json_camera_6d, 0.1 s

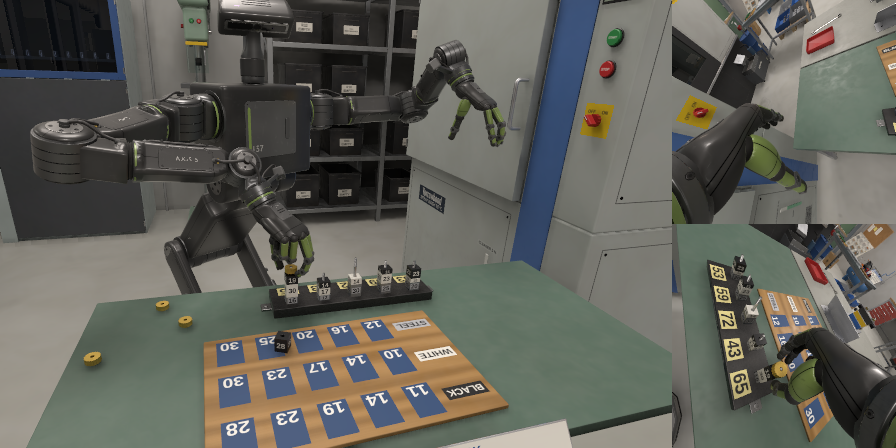R -94 88 849, -4 94 33, 88 19 -43, 35, tips 15 22 124, 24 71 125, 6 72 125, -10 40 64, -21 39 57. L 348 -218 1049, -3 94 34, -71 -26 65, 96, tips 15 12 123, 21 -106 124, 4 -106 125, -13 -107 122, -28 -104 102. Base. Camera 480, 3 -94 -34
{"right": {"position": [-0.094, 0.088, 0.849], "rotation": [0.466, -0.278, 0.840, 0.884, 0.185, -0.429], "gripper": 0.035, "thumb": [0.015, 0.022, 0.124], "index": [0.024, 0.071, 0.125], "middle": [0.006, 0.072, 0.125], "ring": [-0.010, 0.040, 0.064], "little": [-0.021, 0.039, 0.057]}, "left": {"position": [0.348, -0.218, 1.049], "rotation": [-0.703, 0.218, -0.676, -0.710, -0.262, 0.654], "gripper": 0.096, "thumb": [0.015, 0.012, 0.123], "index": [0.021, -0.106, 0.124], "middle": [0.004, -0.106, 0.125], "ring": [-0.013, -0.107, 0.122], "little": [-0.028, -0.104, 0.102]}, "base": [0.000, 0.000, 0.000]}

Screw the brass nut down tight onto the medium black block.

{"right": {"position": [-0.094, 0.088, 0.848], "rotation": [0.122, -0.327, 0.937, 0.992, 0.072, -0.104], "gripper": 0.035, "thumb": [0.015, 0.022, 0.124], "index": [0.024, 0.071, 0.126], "middle": [0.006, 0.072, 0.125], "ring": [-0.010, 0.040, 0.065], "little": [-0.021, 0.039, 0.058]}, "left": {"position": [0.348, -0.217, 1.049], "rotation": [-0.704, 0.219, -0.676, -0.710, -0.263, 0.654], "gripper": 0.096, "thumb": [0.015, 0.012, 0.123], "index": [0.021, -0.106, 0.124], "middle": [0.004, -0.106, 0.125], "ring": [-0.013, -0.107, 0.122], "little": [-0.028, -0.104, 0.102]}, "base": [0.000, 0.000, 0.000]}
